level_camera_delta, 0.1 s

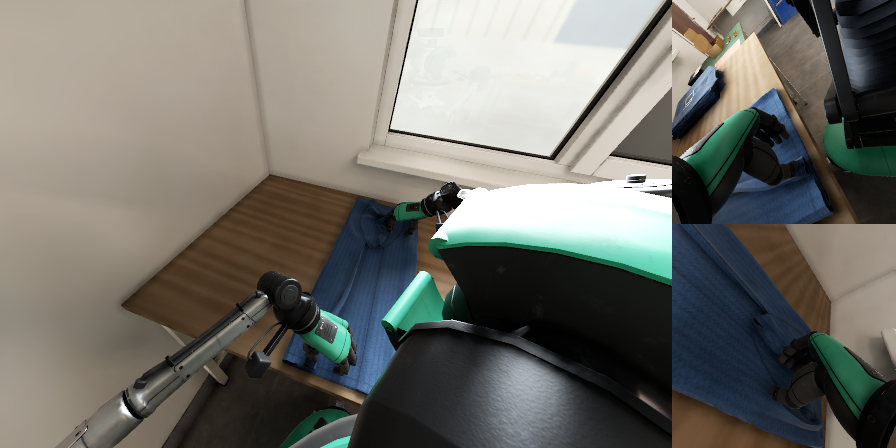R 255 519 566, 6 98 20, -95 0 30, 38, tips 15 21 124, 21 73 126, 4 73 125, -13 74 122, -28 76 110. L 15 527 160, -5 100 1, -96 -5 29, 38, tips 15 -20 124, 21 -73 125, 4 -73 125, -13 -73 122, -27 -75 109. Base. Head -48 38. Camera 1337, 5 66 75, 100 -7 0

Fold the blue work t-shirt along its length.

R507500498499500498501t500500500i500501500m500500500r500501500l500501500 L507500498500500498501t500500500i500500500m500500500r500499500l500499500 B500500500 E500500
